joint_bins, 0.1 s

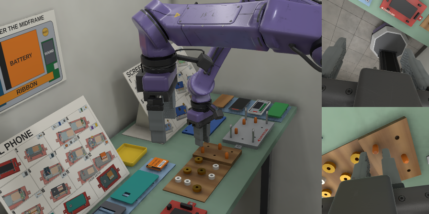R joints 124 7 8 96 -12 -35 60, 514 -227 64, 0 0 -100, -55 -84 0, 24. L joints 152 36 33 89 -12 -102 57, 518 277 394, 0 0 -100, 0 -100 0, 94. Torso joints 795. Base. Camera 328 1031 803, 22 -88 -43, -97 -21 -7

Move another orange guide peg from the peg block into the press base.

125 127 128 126 128 130 127 64 128 128 128 128 128 128 128 255 128 128 128 128
